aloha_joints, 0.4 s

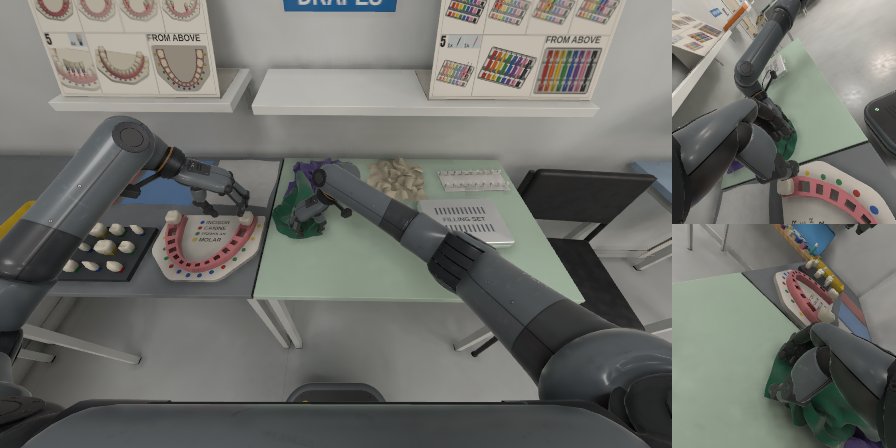R joints 53 10 -49 58 77 -66 -58, 583 82 798, 0 0 -100, -13 99 0, 40, tips 17 19 124, 26 75 125, 6 75 124, -13 40 66. L joints 19 59 -8 112 94 -85 -44, 507 259 981, 0 -1 -100, -20 98 0, 41, tips 16 -18 123, 26 -75 124, 6 -75 124, -13 -40 67. Torso joints 673. Base. Head 0 52. Camera 125 0 1421, 61 0 -79, 0 -100 0
[0.335, 1.038, -0.133, 1.958, 1.648, -1.486, -0.765, 0.43, 0.016, -0.018, 0.123, 0.026, -0.075, 0.124, 0.006, -0.075, 0.124, -0.013, -0.040, 0.067, 0.925, 0.180, -0.858, 1.015, 1.347, -1.151, -1.019, 0.42, 0.017, 0.019, 0.124, 0.026, 0.075, 0.125, 0.006, 0.075, 0.124, -0.013, 0.040, 0.066, 0.673, 0.000, 0.000, 0.000, 0.001, 0.909]

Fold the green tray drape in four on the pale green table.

[0.335, 1.037, -0.133, 1.958, 1.648, -1.486, -0.765, 0.43, 0.017, -0.017, 0.123, 0.026, -0.075, 0.124, 0.006, -0.076, 0.124, -0.013, -0.041, 0.066, 0.925, 0.173, -0.862, 1.003, 1.346, -1.149, -1.036, 0.42, 0.017, 0.018, 0.124, 0.026, 0.075, 0.124, 0.006, 0.075, 0.125, -0.013, 0.040, 0.066, 0.673, 0.000, 0.000, 0.000, 0.001, 0.909]
